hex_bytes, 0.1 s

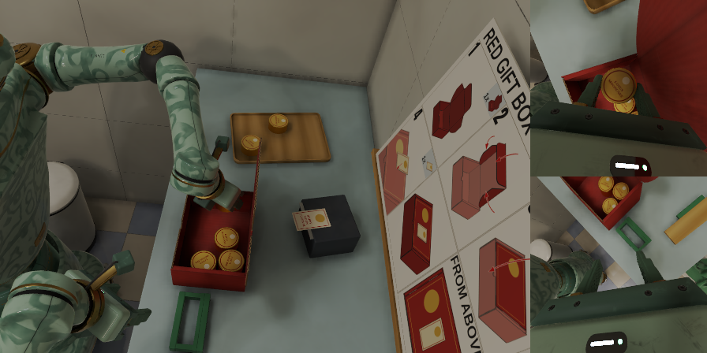R -158 720 303, 29 86 41, 82 0 -57, 61. L -10 806 592, 27 87 40, 83 -1 -55, 56. Base. Camera 919, 7 77 63, 100 -9 0

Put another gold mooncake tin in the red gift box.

80080080080080080072F7CE813874800800800956800800800
